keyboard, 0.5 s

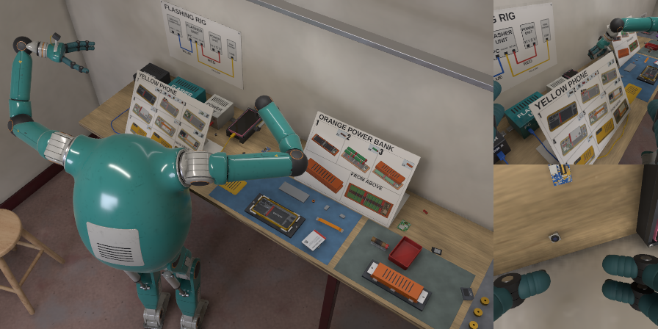R 76 1500 1520, 21 89 40, -67 -17 72, 41, tips 0 -29 129, 12 29 131, -12 29 131. L -650 1187 1602, 95 30 5, 4 4 -100, 126, tips 0 75 145, 12 -74 147, -12 -74 147. Base. Camera 1609, -2 75 66, 100 3 0

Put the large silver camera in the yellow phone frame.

R> d34 f54 w26 k12 q14 j4 x15 thumb 0 5 0 index 0 -6 0 middle 0 -6 0
